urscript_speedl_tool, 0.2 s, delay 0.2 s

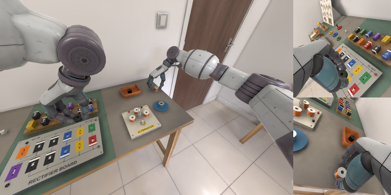R 74 403 629, 1 100 0, -98 1 -18, 44, tips 21 26 153, 30 90 154, 5 90 154. L -253 276 235, 0 100 1, 99 0 17, 20, tips 22 -35 153, 30 -77 154, 6 -75 154. Base. Head -20 39. Camera 432, 0 63 78, 100 0 0

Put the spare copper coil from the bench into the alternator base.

speedl(in_tool([0.000, 0.000, 0.000, 0.00, 0.00, 0.00]), a=5) # right
rq_move(162) # right
set_thumb([0.000, 0.000, 0.000]) # right
set_index([0.000, 0.000, 0.000]) # right
set_middle([0.000, 0.000, 0.000]) # right
speedl(in_tool([0.000, 0.000, 0.000, 0.00, 0.00, 0.00]), a=5) # left
rq_move(243) # left
set_thumb([0.000, 0.000, 0.000]) # left
set_index([0.000, 0.000, 0.000]) # left
set_middle([0.000, 0.000, 0.000]) # left
set_base([0.000, 0.000, 0.00])
set_head([0.00, 0.00])
